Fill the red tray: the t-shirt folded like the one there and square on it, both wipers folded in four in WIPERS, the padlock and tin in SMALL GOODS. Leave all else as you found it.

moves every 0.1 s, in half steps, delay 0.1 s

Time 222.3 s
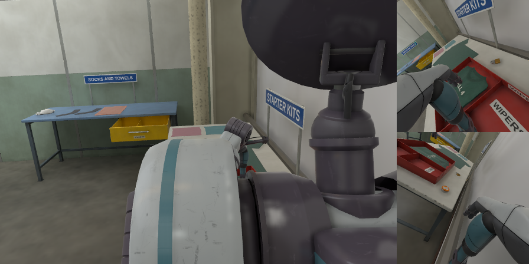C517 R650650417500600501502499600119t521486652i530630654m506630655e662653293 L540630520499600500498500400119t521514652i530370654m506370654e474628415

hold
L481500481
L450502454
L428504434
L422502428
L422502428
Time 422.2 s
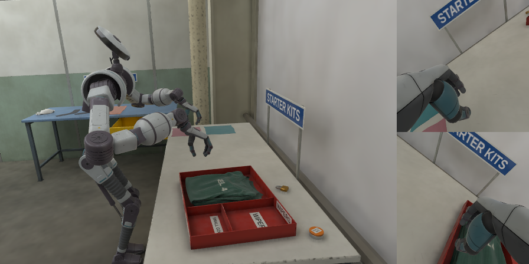C517 R496643620500600500599500517040t521528653i530588655m506588654e392598527 L483643784500600500400500501040t521472654i530412654m506412654e365607850

B501543498
B501542498
B501542498
B501542498
B501543498
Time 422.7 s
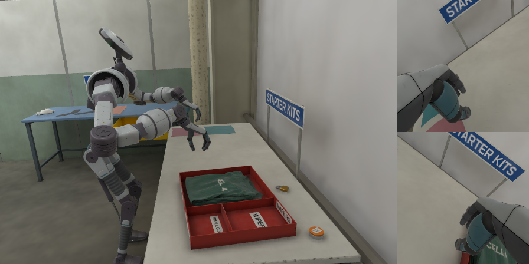C517 R494643641500600500599500516040t521528653i530588655m506588654e390598550 L482643805500600500400500502040t521472654i530412654m506412654e364607872

B502543498
B502542498
B501542498
B501542499
B501541499
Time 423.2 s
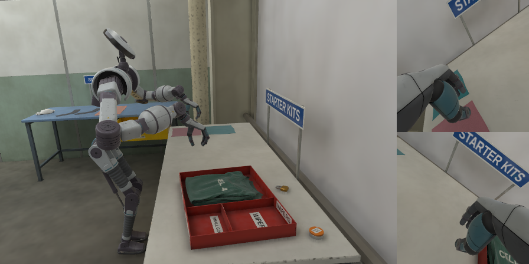C517 R493643661500600500599500515040t521528653i530588655m506588654e388598572 L482643825500600500400500503040t521472654i530412654m506412654e365607895

B501541498
B501541498
B501540498
B501540498
B501539498
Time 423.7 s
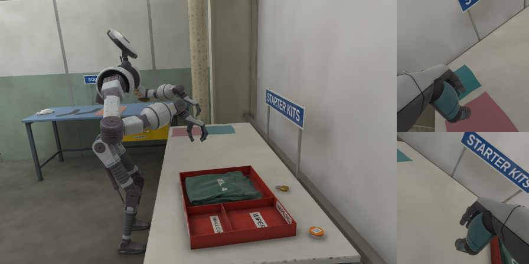C517 R491643683500600500599500515040t521528653i530588655m506588654e386598594 L481643848500600500400500503040t521472654i530412654m506412654e365607916

B502539498
B502538498
B501538498
B501537499
B501537499
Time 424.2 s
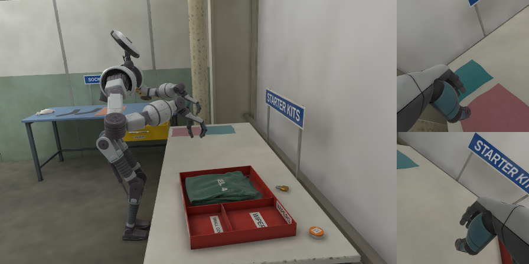C517 R491643701500600500599500514040t521528653i530588655m506588654e384598614 L482643865500600500400500504040t521472654i530412654m506412654e366607937

B501536498
B501535498
B501534498
B501533499
B501532499
